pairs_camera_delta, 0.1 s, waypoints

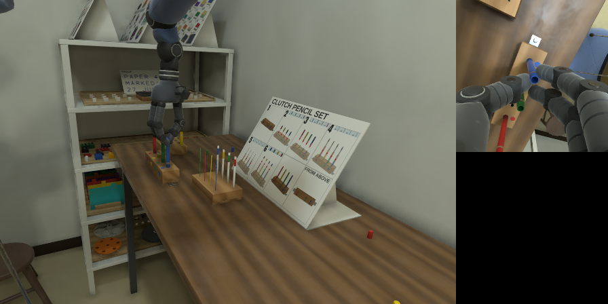R -194 -46 949, -8 97 23, -65 12 -75, 0, tips 0 -11 176, 15 14 178, -15 6 176. Base. Camera 412, 5 -95 -32

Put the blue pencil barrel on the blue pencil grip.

position x=+0 y=+4 z=+1 rotation rx=+0.1 ry=+0.1 rz=-0.1 thumb thumb_x=+0 thumb_y=+5 thumb_z=-2 index index_x=+0 index_y=-10 index_z=-4 middle middle_x=+0 middle_y=+0 middle_z=+0 | base forward=+0 left=+0 turn_left=+0.0
